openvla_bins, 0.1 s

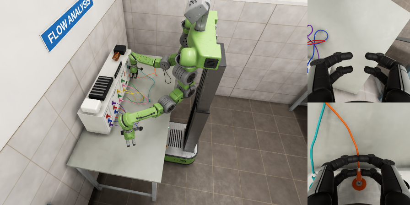R -196 -259 1791, -4 62 78, -16 77 -62, 0, tips 18 -6 131, 18 4 131, -18 11 129, -18 -11 129. L -157 257 1195, 0 62 78, 23 76 -61, 26, tips 18 21 131, 18 -21 130, -18 -21 131, -18 21 131. Base. Camera 1284, 0 -63 -78

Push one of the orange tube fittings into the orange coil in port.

126 128 128 128 126 129 0 128 128 128 128 128 128 128 128 128 128 128 128 128 128 128 128 128 128 53 128 128 128 128 128 128 128 128 128 128 128 128 128 128 128
